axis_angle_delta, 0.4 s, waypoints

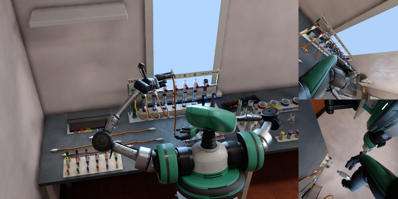R 422 59 160, 41 90 -16, -90 42 7, 37, tips 15 21 124, 24 73 126, 7 73 125, -10 40 66, -22 39 60. L 498 90 521, 19 -98 4, -82 -13 56, 9, tips 14 -31 125, 24 -54 127, 6 -55 126, -10 -43 56, -22 -42 51. Base. Camera -948 426 1520, 78 -12 -62, -16 -99 -2

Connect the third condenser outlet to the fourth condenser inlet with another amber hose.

right position: 0.7 0.7 -0.2; rotation: 0.75 -0.66 -0.01 0.9; gripper: 3.8; thumb: 0.0 0.0 0.0; index: 0.0 0.1 0.0; middle: 0.0 0.0 0.0; ring: 0.0 0.0 -0.1; little: 0.0 0.0 -0.1
left position: 0.0 0.0 0.0; gripper: 0.0; thumb: 0.4 -2.5 -0.8; index: -0.3 1.2 -0.5; middle: -0.1 1.1 -0.5; ring: 0.0 0.0 0.0; little: 0.1 0.1 0.1
base: 0.0 0.0 0.0
